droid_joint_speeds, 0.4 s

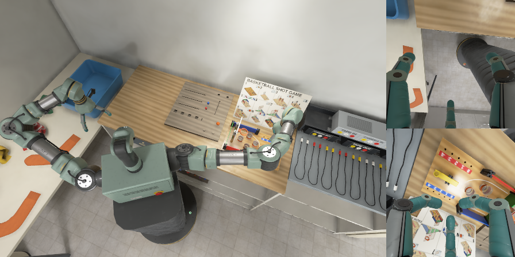R joints 63 116 -74 71 -108 102 50, 112 -774 189, 1 -1 -100, 58 82 0, 36, tips 0 -26 132, 22 13 133, -23 13 133. L joints 120 47 -93 115 -105 122 -62, 399 213 329, 0 0 -100, 0 -100 0, 142, tips 0 82 147, 71 -41 147, -71 -41 147. Torso joints 430. Base. Camera -309 -174 1277, 47 -11 -87, -23 -97 0

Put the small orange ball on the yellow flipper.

[0.00, -0.10, 0.34, 0.65, -0.22, 0.23, 0.68, 0.75, 0.000, 0.000, 0.000, 0.000, 0.000, 0.000, 0.000, 0.000, 0.000, 0.00, 0.00, 0.00, 0.01, 0.00, 0.00, 0.01, 0.00, 0.000, 0.000, 0.000, 0.000, 0.000, 0.000, 0.000, 0.000, 0.000, 0.002, 0.000, 0.000, 0.000]
